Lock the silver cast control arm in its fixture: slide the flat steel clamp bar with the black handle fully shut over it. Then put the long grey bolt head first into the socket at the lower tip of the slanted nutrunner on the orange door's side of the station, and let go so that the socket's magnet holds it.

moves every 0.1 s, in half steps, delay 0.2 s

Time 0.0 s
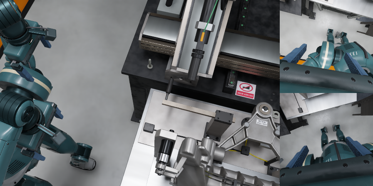C566 R435679295499600500471500404110e406654233 L422671350499600501472500404110e382652403

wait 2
L504502498497498500500
L511504496492496501500
L519506495488494503500e520510516
L526508493482492504500e530514524
L534510489475488506500e535518527
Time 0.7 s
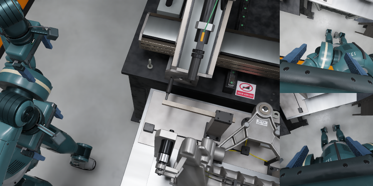C566 R435679295499600500471500404110e406654233 L423672350499600497474496404110e383652404

L540514485471484508500e539524531
L544516483469482511500e547530534
L550516481463478514500e552538538
L556514478458474518500e553546539
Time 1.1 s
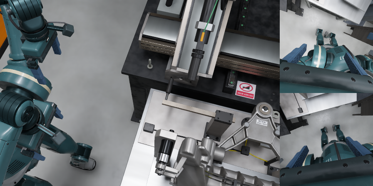C566 R435679295499600500471500404110e406654233 L431675347495597478484477404110e390656410

L559514477456470524500e555556541
L564514477451466530500e556566542
L570516479450464534500e555574541
L576516484448462540500e553584539
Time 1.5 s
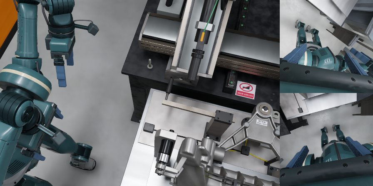C566 R435679295499600500471500404110e406654233 L445678341488581443514444418110e405669420

L581518488447458548500e547596537
L585520493447456555500e541604532
L587524500447456558500e530608526
L592530509445456564500e521616522
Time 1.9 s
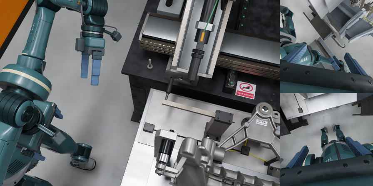C566 R435679295499600500471500404110e406654233 L462682338488548413557432454110e415689428

L596540517446456569500
L596548527446458572500
L594560536445460574500e490620503
L591572543445460574500e478616495
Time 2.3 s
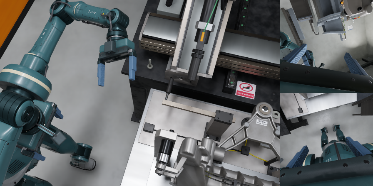C566 R435679295499600500471500404110e406654233 L482691341506507400593463503110e418714431

L586584552445462576500e467614490
L575594557445464574500e460608483
L567606560446466572500e452598480
L554610561448466566500e447586476
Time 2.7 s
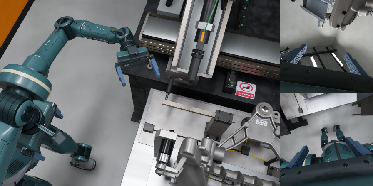C566 R435679295499600500471500404110e406654233 L498705350534481408594518531110e414733430

L541618561449468564500e443578473
L528618558451470558500e442568470
L518616555455472554500e444558468
L507612549459474549500
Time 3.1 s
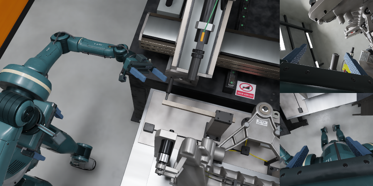C566 R435678295499600500471500404110e406654233 L509730363566474430562571532110e403752425

L499606543461474543500
L493596538465476538500
L490584533470480532500
L489568527477484525500
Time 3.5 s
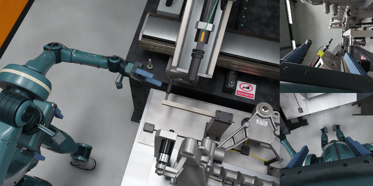C566 R435679295499600500471500404110e406654233 L510756374588484455524596512110e389765417

L488556521481486521500
L489540514486490514500
L494526508493494509500
L498510503
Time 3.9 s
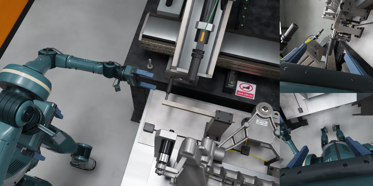C566 R435679295499600500471500404110e406654233 L507768379594493466507600499110e383768413

hold
hold
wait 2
L528502487500498500494
L554502474
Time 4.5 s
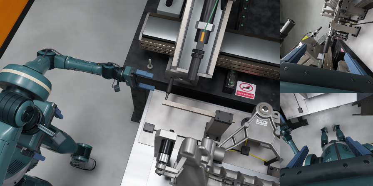C566 R435679295499600500471500404110e406654233 L507769380594494467506600499110e382768413

L561502471500500500494
L555502475500500500494
L550500478
L546498480500500500494
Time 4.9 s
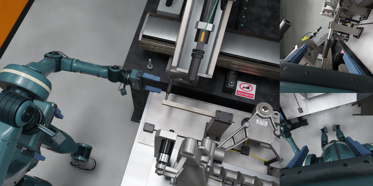C566 R435679295499600500471500404110e406654233 L516770375594494468506600498104e391771411

L542498482
L537498486500500500494
L523498493
L507500498500500500494
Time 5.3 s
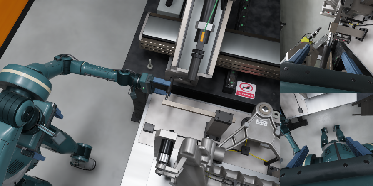C566 R435679295499600500471500404110e406654233 L527769370594494468506600498088e404773408

hold
L497500500500500500494
L500500500
L500500500499500502494
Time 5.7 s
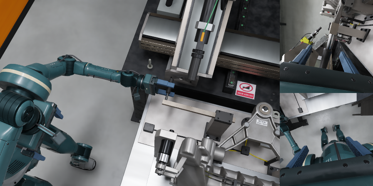C566 R435679295499600500471500404110e406654233 L529769370594493468506600498080e405773407

hold
L500500500500500500494
hold
L500500500500500500494
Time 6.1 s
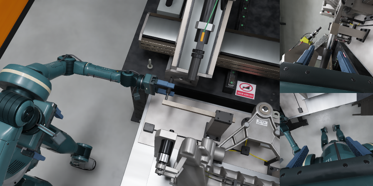C566 R435679295499600500471500404110e406654233 L529769370594494468506600498068e405773408

hold
L500500500500500500494
hold
L500500500500500500494
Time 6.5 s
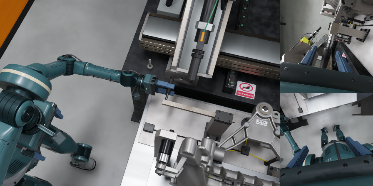C566 R435679295499600500471500404110e406654233 L529769370594494468506600498056e405773407

hold
L500500500500500500494
hold
L500500500500500500494
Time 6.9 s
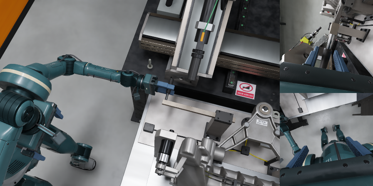C566 R435679295499600500471500404110e406654233 L529769370594494468506600498043e405773407

hold
L500500500500500500494
hold
L500500500500500500494
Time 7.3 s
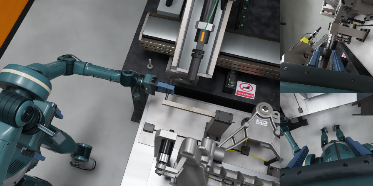C566 R435679295499600500471500404110e406654233 L529769370594494468506600498027e405773407

hold
L500500500500500500494
hold
L500500500500500500494
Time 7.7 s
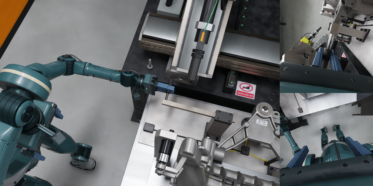C566 R435679295499600500471500404110e406654233 L529769370594494468506600498020e405773407

hold
hold
L533500490
L565500482
L585500476
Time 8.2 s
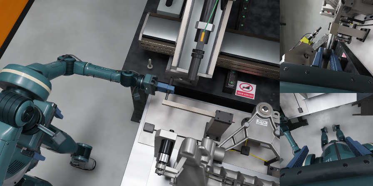C566 R435679295499600500471500404110e406654233 L530769370594494468506600499020e405773407

L585500476
L583500476
L584500477
L588500475
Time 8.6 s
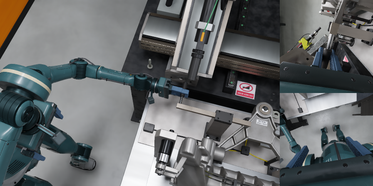C566 R435679295500600500471500404110e406654233 L546769365594494468506600499020e420772402

L588500475
L585500476
L579500478
L565500482
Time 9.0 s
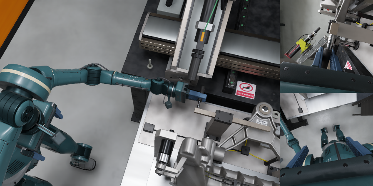C566 R435678295500600500471500404110e406654233 L567769358594493467507600499020e442766388

L547500486
L526500493
hold
hold
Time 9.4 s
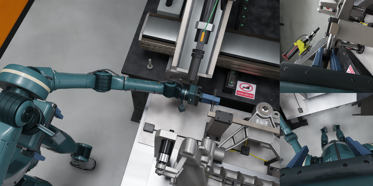C566 R435679295499600500471500404110e406654233 L577769356594494468507600499020e451760379

hold
L498500499497500500536
L494500501
L494504501499500502500
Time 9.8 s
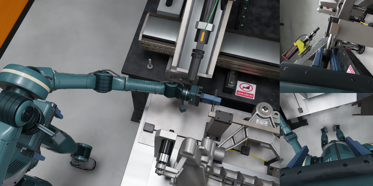C566 R435679295499600500471500404110e406654233 L578769355594493468507600499025e452759378

L493502505
L477502510
L454504517
L438502520
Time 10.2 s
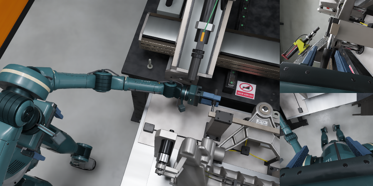C566 R435679295499600500471500404110e406654233 L576769356594494468506600498056e451760379

L431500522
L425500520
L421500522500500500494
L423500523496498502500
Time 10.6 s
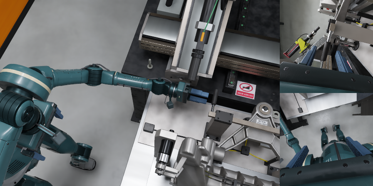C566 R435679295499600500471500404110e406654233 L563770360595494468506600498056e439767390

L432502525489494504500
L452506526481490508494
L469510526474486510500
L477512533470482512494
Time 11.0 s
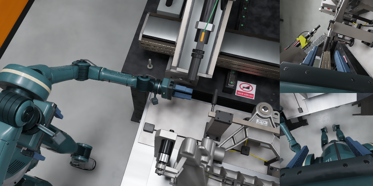C566 R435679295499600500471500404110e406654233 L547770365596495471503600493046e423772400

L476516537470482512500
L473518540470482512494
L471522543469484511500
L470522548469484511500
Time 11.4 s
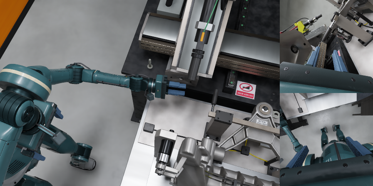C566 R435679295499600500471500404110e406654233 L541773373599500484496596472034e415777398

L468524551470482512500e464510497
L464526553471482511500
L464524553470482509500
L461526553470484509500
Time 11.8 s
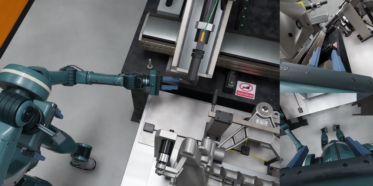C566 R435679295499600500471500404110e406654233 L533778385600507498493585447032e404780396

L458528553470482509500
L455528554470482509500
L452528554471482511500
L451528553470482509500
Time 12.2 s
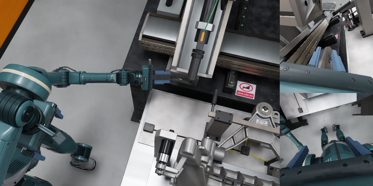C566 R435679295499600500471500404110e406654233 L524784396599515508495570428032e395782395

L450528550470482509500
L449526549470482509500
L447526545470480509500
L447526542470480509500
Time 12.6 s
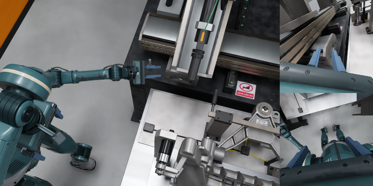C566 R435679295499600500471500404110e406654233 L515789406596524516500554416032e388782395

L448526540473480509500
L449524539473480509500
L450522534473480509500
L452522531471480511500
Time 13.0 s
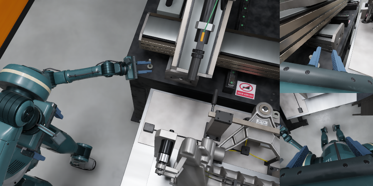C566 R435679295499600500471500404110e406654233 L502795417590536524512532406032e378782393

L456520527471478511500
L461520523473478509500
L468520518473480509500
L475520516474480510500
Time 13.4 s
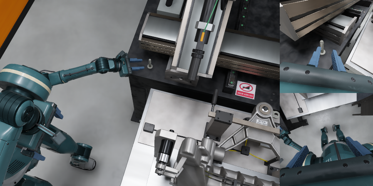C566 R435679295499600500471500404110e406654233 L492800423583548529526513404032e374783389

L482518514477480510500
L490512510485488506500
L498504503495496503500
L500502500
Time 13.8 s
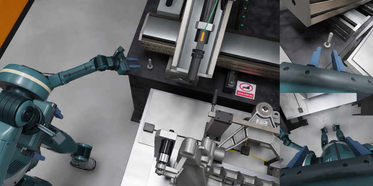C566 R435679295499600500471500404110e406654233 L488803426576558530537500407032e376784387

hold
L504502501500500500494
L522514505
L542528508
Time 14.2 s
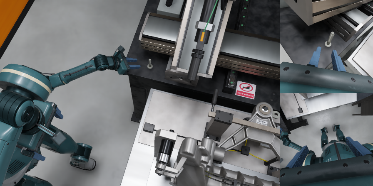C566 R435679295499600500471500404110e406654233 L488804426575559530537500407032e376784387

L548532510
L544530509
L537526508
L532524508
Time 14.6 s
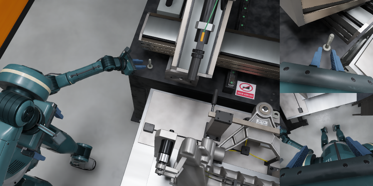C566 R435679295499600500471500404110e406654233 L496809427575559530537500407026e383785388

L529524508
L525518510
L515510507
L504504501
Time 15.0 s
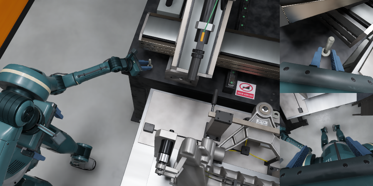C566 R435679295499600500471500404110e406654233 L503815429575559530537500407026e391786388

hold
L498504499499498502474
hold
hold
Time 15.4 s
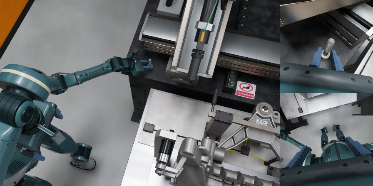C566 R435679295499600500471500404110e406654233 L505815430575559531538500407024e393786388

hold
hold
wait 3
L499474489514504501500
L499444479527508501500
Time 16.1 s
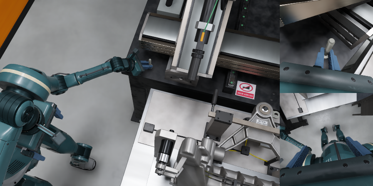C566 R435679295499600500471500404110e406654233 L505815430575559531538500408013e393786388

L506430469534508502500
L514438460536508503500
L523442452536508503500
L528444445536508503500
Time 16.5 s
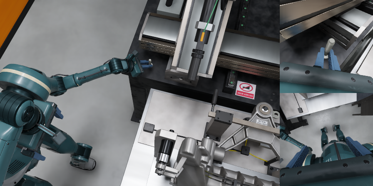C566 R435679295499600500471500404110e406654233 L505804425576553538533519408013e392787385

L530444439538508504500
L532444436538508504500
L534444435536508503500
L533442432536508503500
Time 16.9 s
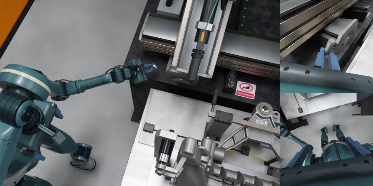C566 R435679295499600500471500404110e406654233 L510794414577544546528542414013e396788380

L532442431536508503500
L532440431536508503500
L530440432536508503500
L529440431537508501500
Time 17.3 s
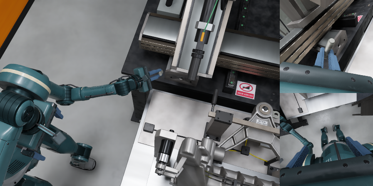C566 R435679295499600500471500404110e406654233 L518780398579531553522567429013e406789374

L528440433537508501500
L528440435536506503500
L527438437538506504500
L523440439537508501500
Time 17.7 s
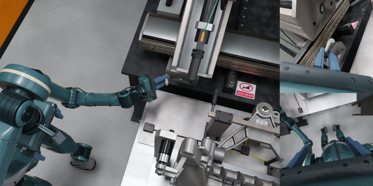C566 R435679295499600500471500404110e406654233 L523768385581519555518582446013e412788371

L522440443537508501500
L521440445537508501500
L520442449537506501500
L518444451537506501500
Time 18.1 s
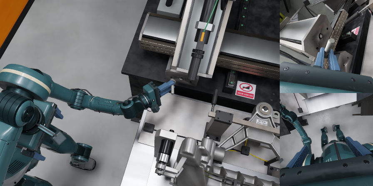C566 R435679295499600500471500404110e406654233 L529753370584503554514595473013e423785368

L517446455536508503500
L517450460536508503500
L516454464537506501500
L514456466537506501500
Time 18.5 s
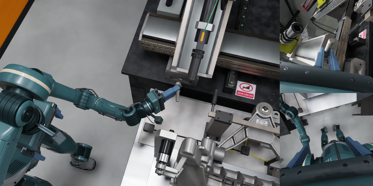C566 R435679295499600500471500404110e406654233 L532743361586492550512599496013e428782368

L515458468537508501500
L515462474537508501500
L513470480534508502500
L514474483534508502500
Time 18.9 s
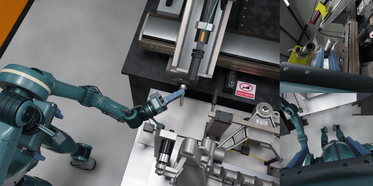C566 R435679295499600500471500404110e406654233 L536732353589478540511596527013e434778372

L516476487537508501500
L515484491534508502500
L510492497520504500500
L503496500508502499500
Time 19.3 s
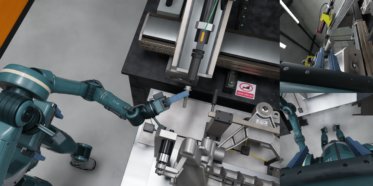C566 R435679295499600500471500404110e406654233 L538728349591471530512587548013e436775377

hold
L498500499500500500500
L499500502
L499494507
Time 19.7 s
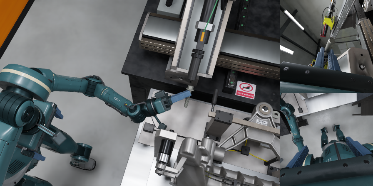C566 R435679295499600500471500404110e406654233 L540727349592468525513581556013e437774380

L498486516501500498500
L496484518
L498486516503500500500
L500492510
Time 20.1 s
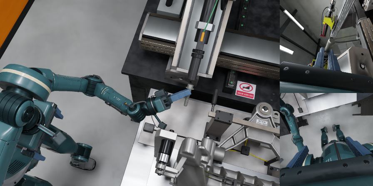C566 R435679295499600500471500404110e406654233 L539725351591468525513581557013e437773382

hold
hold
L502498504
L503498505
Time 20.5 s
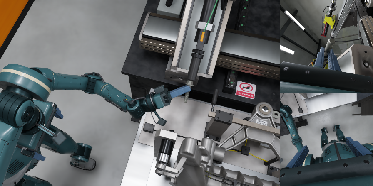C566 R435679295499600500471500404110e406654233 L539724353591468525513581558013e437772383

L504496508
L502494507
hold
hold
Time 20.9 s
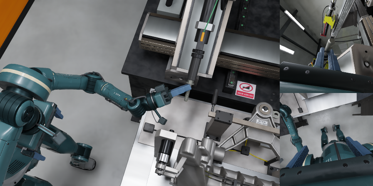C566 R435679295499600500471500404110e406654233 L540723354592468524513581557013e437772384

hold
L500500497
L499502494
L500500497
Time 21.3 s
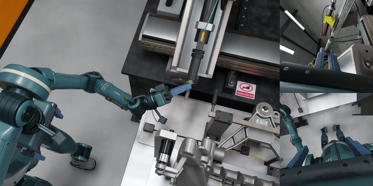C566 R435679295499600500471500404110e406654233 L540723354591468525513581558013e437772384

L500498503
hold
hold
L500498500
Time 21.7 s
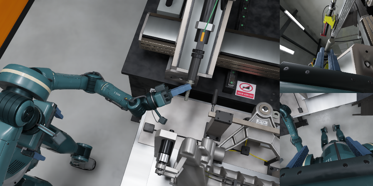C566 R435679295499600500471500404110e406654233 L540723354591468525513581558013e437772384

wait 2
L501494506
L503490512
L503488515
L503490512
hold
